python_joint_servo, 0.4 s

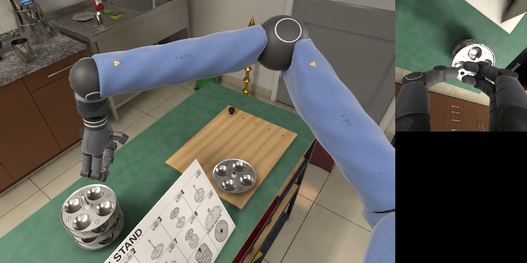R joints 124 4 -108 80 -70 38 37, 793 186 247, -1 17 -99, -69 72 13, 6, tips 0 -16 159, 15 13 160, -15 12 160. Torso joints 570. Base. Camera 175 240 894, 62 -40 -68, -58 -81 -4
arm.servo_j([2.158, 0.077, -1.888, 1.403, -1.214, 0.660, 0.645])
arm.gripper.move(0.006)
arm.move_thumb(0.000, -0.016, 0.159)
arm.move_index(0.015, 0.013, 0.160)
arm.move_middle(-0.015, 0.012, 0.160)
torso.move(0.570)
base.move(0.000, 0.000, 0.000)

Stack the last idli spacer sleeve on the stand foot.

arm.servo_j([2.153, -0.053, -1.876, 1.289, -1.217, 0.690, 0.654])
arm.gripper.move(0.000)
arm.move_thumb(0.000, -0.008, 0.154)
arm.move_index(0.015, 0.004, 0.155)
arm.move_middle(-0.015, 0.006, 0.157)
torso.move(0.571)
